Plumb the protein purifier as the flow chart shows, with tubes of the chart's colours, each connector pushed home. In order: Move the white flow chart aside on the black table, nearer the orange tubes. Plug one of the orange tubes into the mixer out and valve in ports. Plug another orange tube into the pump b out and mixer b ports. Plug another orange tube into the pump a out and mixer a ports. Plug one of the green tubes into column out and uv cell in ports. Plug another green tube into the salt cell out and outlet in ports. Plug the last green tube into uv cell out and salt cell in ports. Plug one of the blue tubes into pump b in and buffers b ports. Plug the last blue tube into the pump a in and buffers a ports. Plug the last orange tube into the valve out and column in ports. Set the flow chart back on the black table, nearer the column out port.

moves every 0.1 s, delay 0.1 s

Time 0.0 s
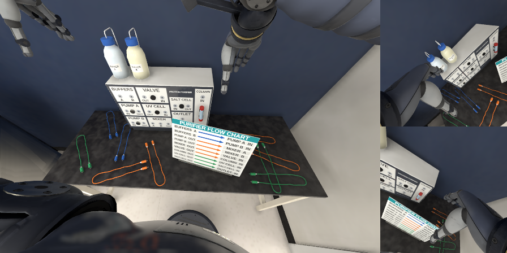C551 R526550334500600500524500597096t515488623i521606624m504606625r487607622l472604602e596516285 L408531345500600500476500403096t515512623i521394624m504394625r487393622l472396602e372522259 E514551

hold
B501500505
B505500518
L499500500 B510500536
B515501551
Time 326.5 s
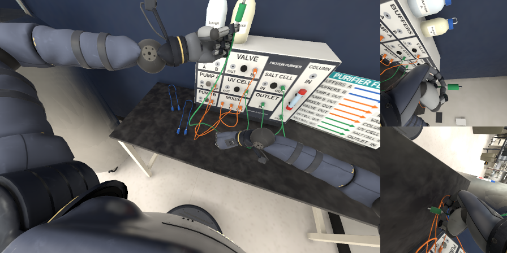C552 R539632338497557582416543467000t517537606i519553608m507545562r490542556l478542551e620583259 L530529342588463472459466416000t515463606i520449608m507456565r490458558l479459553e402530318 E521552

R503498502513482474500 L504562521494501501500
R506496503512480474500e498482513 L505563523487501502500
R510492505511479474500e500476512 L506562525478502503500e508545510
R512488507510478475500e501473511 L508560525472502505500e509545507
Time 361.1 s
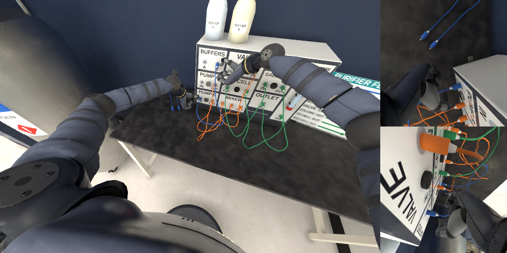C552 R536575388427506569500600492022t516522607i517572608m506544574r490541564l478540558e604553282 L506626397587545519548414483022t517478606i517427608m506456574r490461565l478461559e417574327 E521552

R534489450505485485500 L473450471507519506500l501500501
R531486446506482481500r500499501 L479446466508522506500
R527484444507480479500l501499501 L484445464508523506500
R524482444507479479500 L486446463508523506500e476476487
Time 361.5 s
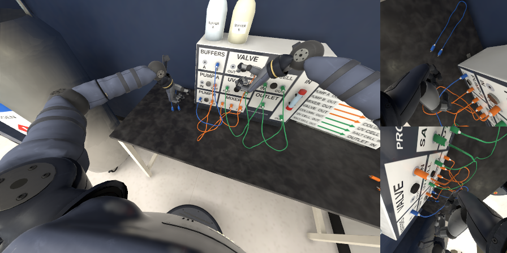C552 R550571367417519552524597503022t517522606i517572608m506544574r490540566l478540559e620548268 L495606385586552501548422460021t517478606i517427608m506456574r490460566l479461560e403565321 E521552

R523481445507478478500 L488446462508523506500e480477488
R523481445507478478500 L488446462508524507500e485479490
R522481444507478478500 L488446461508524507500
R521481444507478478500 L489447461508524506500
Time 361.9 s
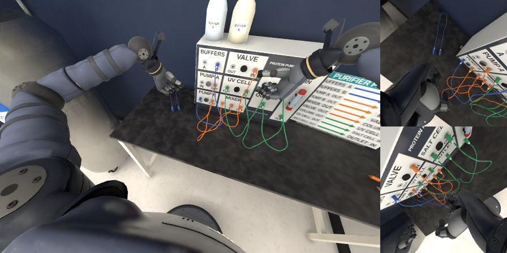C552 R560564342414542529549584524022t517522606i517572608m506544574r490540566l479539560e629541252 L489584368577561480538432437021t517478606i517427608m506456574r490460566l479461560e395556316 E521552

R520482446506479478500 L489448462508524505500
R518484453506480479500 L490453466507522505500
R514487461505482482500 L492460472506520505500
R510491473504486486500 L495470480505517504500
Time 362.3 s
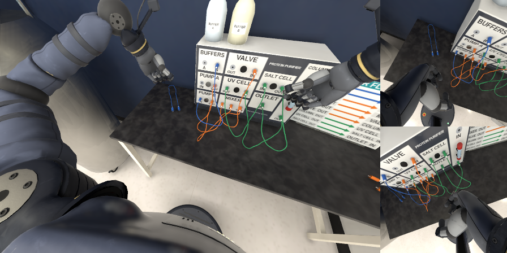C552 R569558320425565511561562548022t517522606i517572608m506544574r490540566l479539560e634538239 L484563352562570465520443420021t517478606i517427608m506456574r490460566l479461560e394550315 E521552

R506494485503489489500 L498481487504513503500
R503497494501493493500 L499490494502508502500
hold
R499500500500500500500
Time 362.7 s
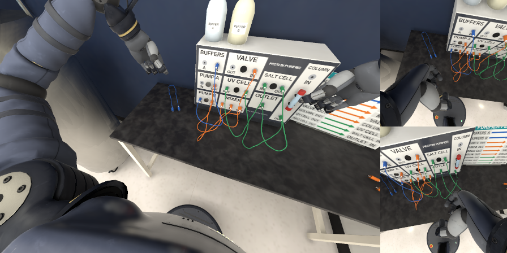C552 R571557313434575504562552559022t517522606i517572608m506544574r490540566l479539560e634537236 L482556347553574460508448415021t517478606i517427608m506456574r490460566l479461560e395548316 E521552

hold
hold
B500500501
B500500507
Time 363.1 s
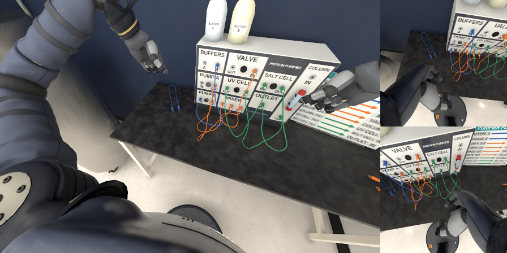C552 R571557313433574504562552559022t517522606i517572608m506544574r490540566l479539560e634537236 L482556347553574459508448415021t517478606i517427608m506456574r490460566l479461560e395549316 E521552

B500500520
B500500536
R498499501 B500500550
R497499501 L497500500 B500500560
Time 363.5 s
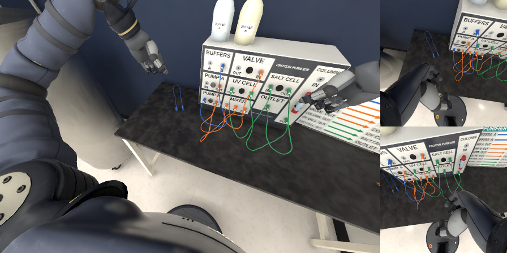C552 R571557313433574504562552559022t517522606i517572608m506544574r490540566l479539560e633537239 L482556347553574459508448415021t517478606i517427608m506456574r490460566l479461560e392548313 E521552

L497500500 B500500567
B500500572
B500500573
B500500570
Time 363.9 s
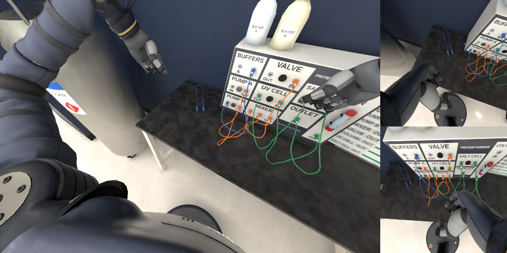C552 R571557314433574504562552559022t517522606i517572608m506544574r490540566l479539560e634537240 L482556347553574459508448415021t517478606i517427608m506456574r490460566l479461560e392549312 E521552

B500500564
B500500555
B500500542
B500500528
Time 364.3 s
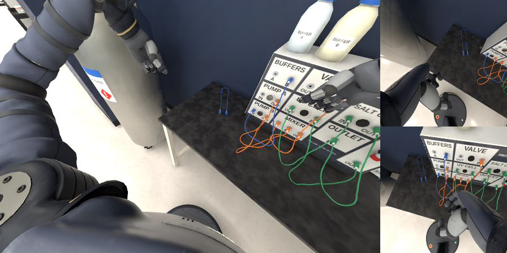C552 R571557313433574504562552559022t517522606i517572608m506544574r490540566l479539560e634537238 L482556347553574459508448415021t517478606i517427608m506456574r490460566l479461560e393549314 E521552

R502500499 L502500499 B500500513
L503500500 B507500503
R502500499 B520500499
L502501503500500500500 B535500499
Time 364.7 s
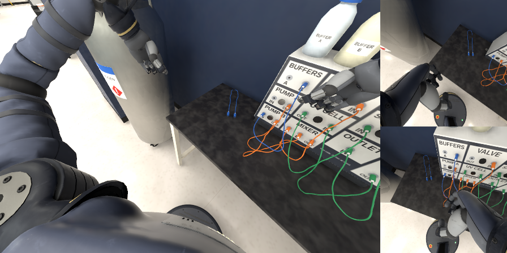C552 R571556314433575505562552559022t517522606i517572608m506544574r490540566l479539560e635537239 L482556347553574460508448415021t517478606i517427608m506456574r490460566l479461560e396549318 E521552

B548500499
B555500499
B556500500
B551500500
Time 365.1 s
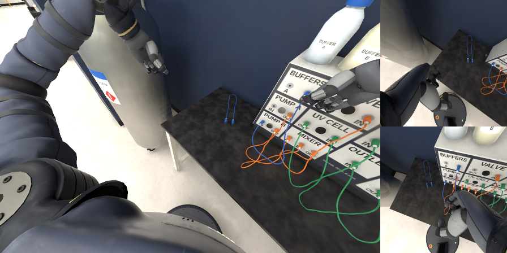C552 R571557313433574504562552558022t517522606i517572608m506544574r490540566l479539560e635537238 L482557347553574460508448415021t517478606i517427608m506456574r490460566l479461560e395549317 E521552

B541500500
B526500500
B510500499
B501500491
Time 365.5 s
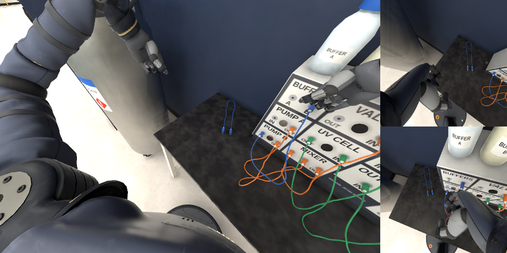C552 R571557313433574504562553558022t517522606i517572608m506544574r490540566l479539560e634536235 L482557347553574459508447415021t517478606i517427608m506456574r490460566l479461560e394548314 E521551

L498497494 B499500476
R501499497 L501498497 B499500459
B500500446
R504502501 L505501502 B500500436
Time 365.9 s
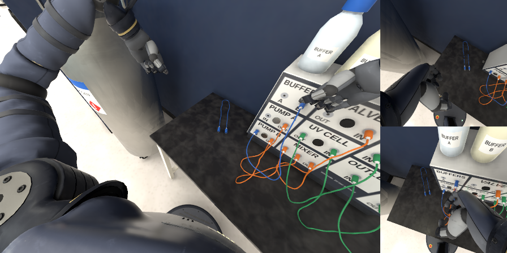C552 R571556313434575504562552559022t517522606i517572608m506544574r490540566l479539560e635537233 L482556347554574460508448415021t517478606i517427608m506456574r490460566l479461560e398549318 E521552

B500500430
L500499498 B500500428
B500500430
B500500436
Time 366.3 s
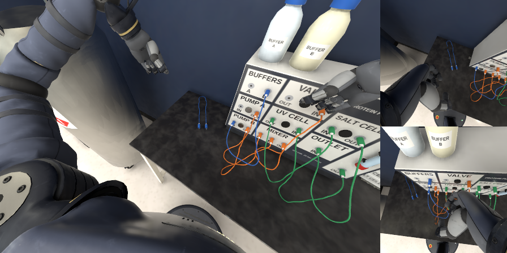C552 R571557313433574504562552559022t517522606i517572608m506544574r490540566l479539560e635537233 L483556347553574460508448415021t517478606i517427608m506456574r490460566l479461560e397549319 E521552

B500500446
B500500459
L498500500 B500500473
R498499500
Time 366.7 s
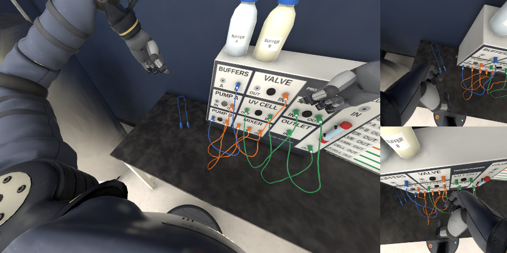C552 R571557313433574504562552559022t517522606i517572608m506544574r490540566l479539560e634537235 L482556347553574460508448415021t517478606i517427608m506456574r490460566l479461560e395548316 E521552

R498499501 L497500500
hold
R499500501
hold
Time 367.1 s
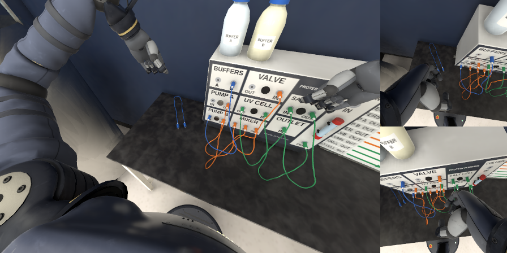C552 R571557313433574504562552559022t517522606i517572608m506544574r490540566l479539560e634537236 L482556347553574460508448415021t517478606i517427608m506456574r490460566l479461560e395549315 E521552

hold
hold
hold
hold
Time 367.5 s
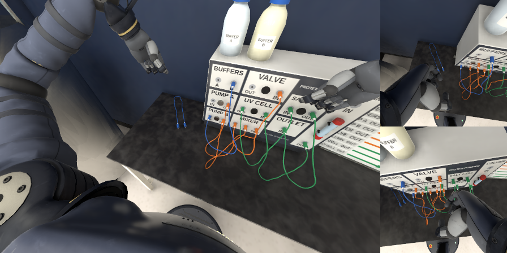C552 R571557313433574504562552559022t517522606i517572608m506544574r490540566l479539560e634537236 L482556347553574460508448415021t517478606i517427608m506456574r490460566l479461560e394549316 E521552

L502501505504497497500
L505503512508494493500
L509505523515490487500
L511507533522487483500
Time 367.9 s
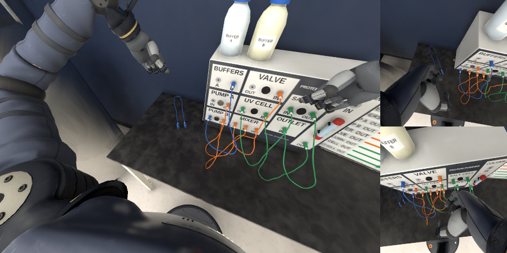C552 R571557313433574504562552559022t517522606i517572608m506544574r490540566l479539560e634537236 L484557351561573469510454412021t517478606i517427608m506456574r490460566l479461560e391551313 E521552

L510510539530489482500
L508512540535493482500
L505511534536499485500
L501511528535504488500
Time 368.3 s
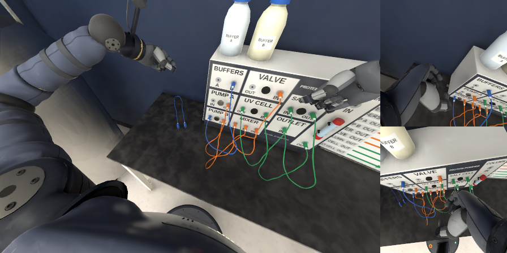C552 R571557313433574504562552559022t517522606i517572608m506544574r490540566l479539560e634537236 L489561369580560508515494401021t517478606i517427608m506456574r490460566l479461560e384556304 E521552

L497513522533509492500
L494514517531512496500
L492517514529516500500
L492521511527520504500
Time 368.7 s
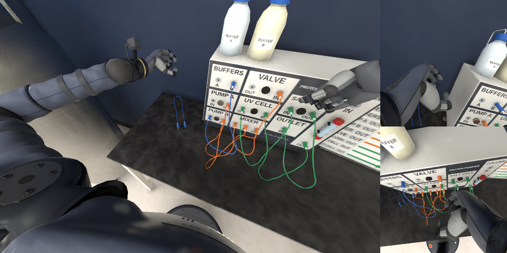C552 R571557313433574504562552559022t517522606i517572608m506544574r490540566l479539560e634537236 L487566378587544521502539408021t517478606i517427608m506456574r490460566l479461560e381561299 E521552

L490527509525525508500e505512505
L489533507523529512500e511509514
L490544503518531518500
L492551500512531522500
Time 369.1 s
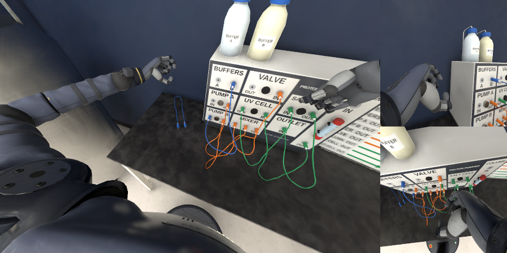C552 R571557313433574504562552559022t517522606i517572608m506544574r490540566l479539560e634537236 L483579381585552504463565433021t517478606i517427608m506456574r490460566l479461560e385565304 E521552

L494558498505529526500
L497560497499525526500
L499561496495521525500
L501563495492517524500
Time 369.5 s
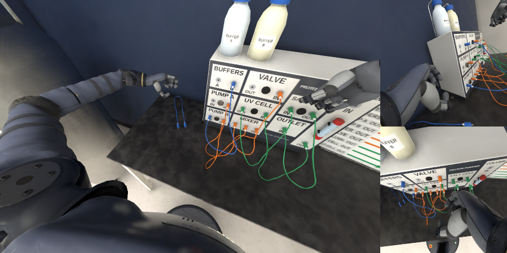C552 R571557313433574504562552559022t517522606i517572608m506544574r490540566l479539560e634537236 L480605380557579477421546460021t517478606i517427608m506456574r490460566l479461560e398567317 E521552

L502563496490514523500
L503562497489512521500
L503555498490509517500
L502545499492506513500
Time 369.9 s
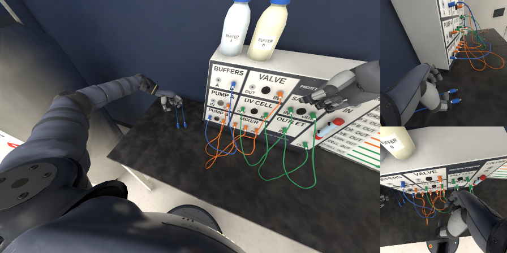C552 R571557313433574504562552559022t517522606i517572608m506544574r490540566l479539560e634537236 L479632377524586455404513474021t517478606i517427608m506456574r490460566l479461560e416573327 E521552

L501533500495503509500
L500524500497502505500
L500515500
L500507500500500501500
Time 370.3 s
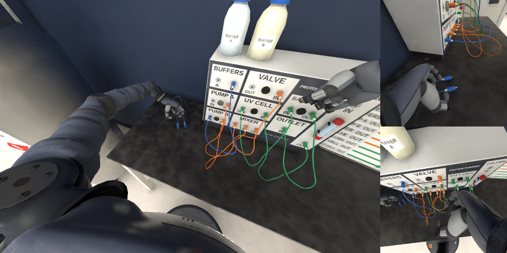C552 R571557313433574504562552559022t517522606i517572608m506544574r490540566l479539560e634537236 L479646377512584448402501478021t517478606i517427608m506456574r490460566l479461560e427578330 E521552

L500501500
hold
hold
hold
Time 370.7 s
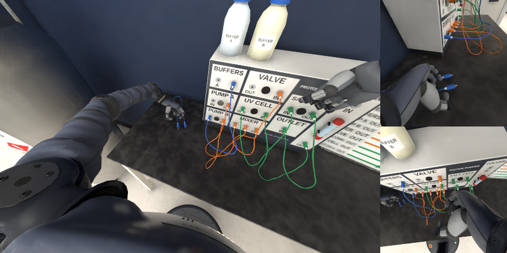C552 R571557313433574504562552559022t517522606i517572608m506544574r490540566l479539560e634537236 L479647377512585448402500478021t517478606i517427608m506456574r490460566l479461560e427578330 E521552

L503503500t500496500i500505500
L505508500t500495500
L506514500i501505500
L506517500i501505500
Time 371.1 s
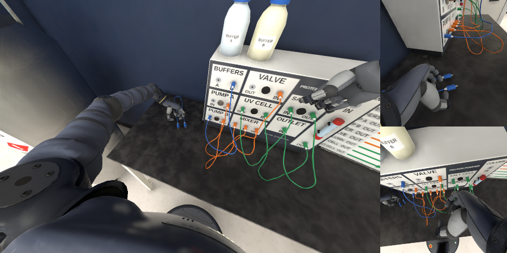C552 R571557313433574504562552559022t517522606i517572608m506544574r490540566l479539560e634537236 L481650377512585448402500478015t517474606i517432608m507456574r490460566l479461560e430580330 E521552

L505518500i501505500
L503517500t500498500i500505500
L501514500t500497500i500505500
L500509500t501496500i501505500
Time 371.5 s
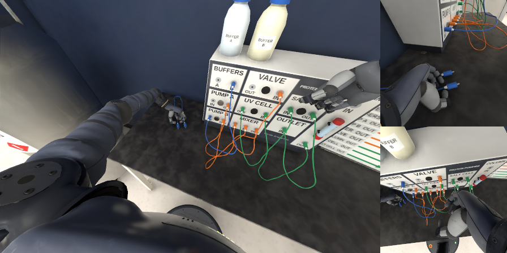C552 R571557313433574504562552559022t517522606i517572608m506544574r490540566l479539560e634537236 L482657377512585448402500478009t517472606i518438608m507456574r490460566l479461560e438585330 E521552

L500504500t501496500i501505500
L500504499t500496500i501505500
Lt499496500i500505500
Lt499496500i500505500
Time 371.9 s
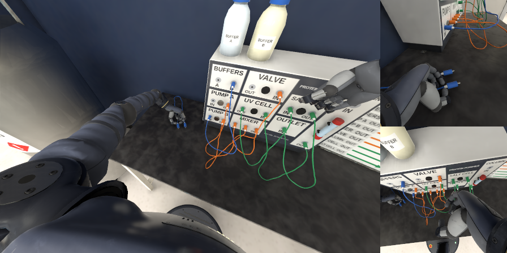C552 R571557313433574504562552559022t517522606i517572608m506544574r490540566l479539560e634537237 L482657377512585448402500478002t519468606i519444608m507456574r490460566l479461560e439585330 E521552

Lt499496500i500505500
Lt499496500i501504500
L498500499t499501500i500501500
L499496499t499497498i500503498m500500499r500500499l500500499
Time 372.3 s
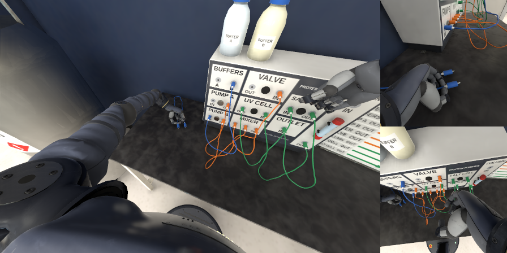C552 R571557313433574504562552559022t517522606i517572608m506544574r490540566l479539560e634537236 L482657377512585448402500478000t518465606i519447608m507456574r490460566l479461560e438585330 E521552

L499491500t500494497i501506496m500500497r500500497l500500497
L500487500
L500490500t500497499i501503499m500500497r500500497l501500497
Lt500497499m500500497r500500497l501500498
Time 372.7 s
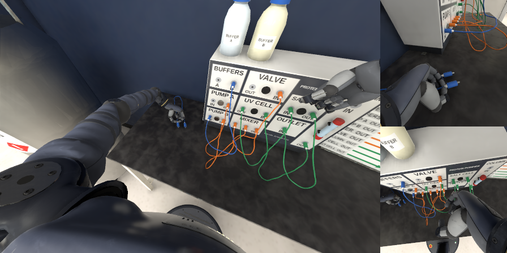C552 R571557313433574504562552559022t517522606i517572608m506544574r490540566l479539560e634537236 L482653377512585448402500478000t518465606i519448608m507456571r490460563l479460557e434582330 E521552

Lm500500497r500500497l500500498
L500500500t500496498i500504498m500500497r500500497l500500498
R500500500500501500500 L500498499
R498502499498505503500 L500491499500500499500m500500497r500499498l500499498
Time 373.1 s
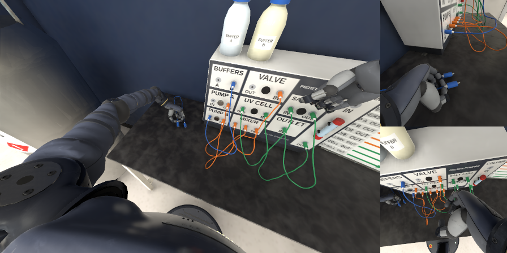C552 R571557313433574505562552558022t517522606i517572608m506544574r490540566l479539560e634537236 L482653377512585448402500478000t518465606i519448608m507456567r490460560l479460554e433582330 E521552

R495506499495511507500 L500480500500499497500
R488514499491518511500 L501465500501497493500
R479523499488525514500 L502453499502494488500r499499499
R470532499486530517500 L504443498502492484500i501504498
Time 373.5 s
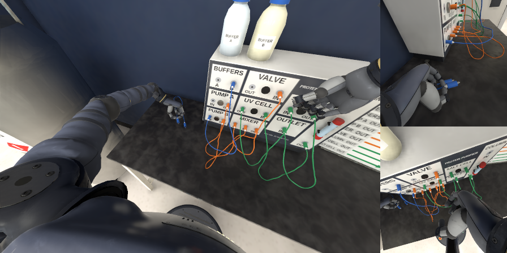C552 R566562313425565514565568534022t517522606i517572608m506544574r490540566l479539560e634538238 L483639377522584450404510474000t518465606i519448608m507456565r490459558l479459553e421577328 E521552

R463538499485533519500 L507437498501490481500t500495497i501505497m500499499l500499499e459483486
R461541499484534520500e496510517 L511435498500488479500t500496498i501504498r500499499e464487485
R460542499484534521500e495511519 L513436498499486478500t500495498i501505497e467491483
R459542499484535520500 L514437498498485477500t500494497i501506497m500500499r500499498l500500499
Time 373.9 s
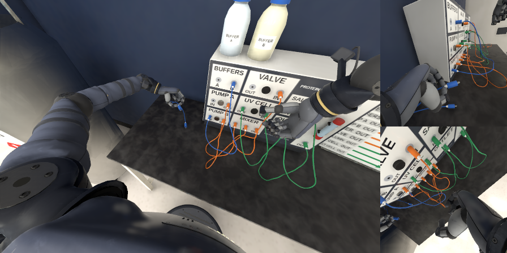C552 R549579314422549539548587487022t517521606i517572608m506544574r490540566l479539560e632543245 L489612376554573458417537458000t518465606i519448608m507455564r490458557l478458552e405571322 E521552

R458543498483535520500 L515438498497484476500t500493497i501507496
R458541499484534520500 L516439497494482475500t500492496
R459540499485533519500 L517440497492481475500t501491496i502508495m500500499
R461538499486532519500 L518439496490480475500
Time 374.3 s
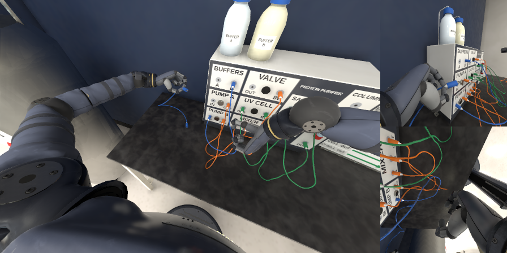C552 R532596314436541565506587451022t517521606i517572608m506544574r490540566l479539560e627551257 L497584376584546472448558437000t518464606i519449608m507455563r490457556l478459551e395570314 E521552

R462537500486531518500 L518440496487480475500
R462536500486530518500 L517445495484482476500
R460536501486530518500 L516449494483484477500
R459537501485532519500 L516451492480486478500
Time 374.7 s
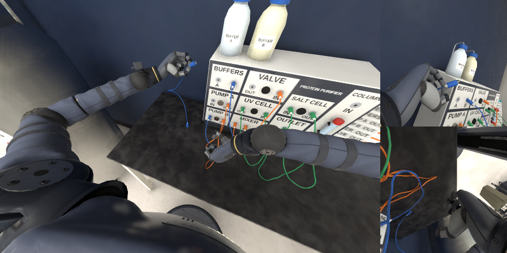C552 R516612315458543580460571442022t517521606i517572608m506544574r490540566l479539560e618568268 L505558374599509491488553416000t518464606i519449608m507455563r490457556l478459551e394579309 E521552

R458538502485534520500e463565511 L515451490477488478500
R459537502485535520500e459569502 L513450485473492478500
R462535503485534519500e456568493 L512449480471497479500e550538510
R469528503487530517500e460558486 L512452473472504483500
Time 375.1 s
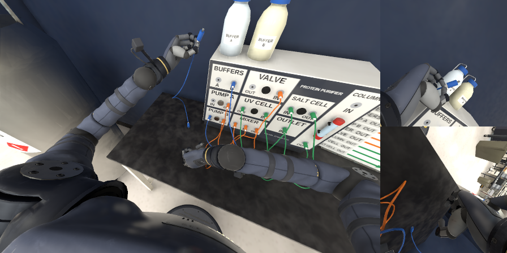C552 R499628315486555583418541459022t517521606i517572608m506544574r490540566l479539560e600596270 L510535368597477505509517402000t518464606i519449608m507455563r490457556l478459551e411599310 E521552

R477521503489525514500e467544484 L511457467476510487500
R487513502492519510500 L509465463480515493500
R494507502495513507500 L507471461485518497500
R498502501497507504500 L504476459489519501500i501507496
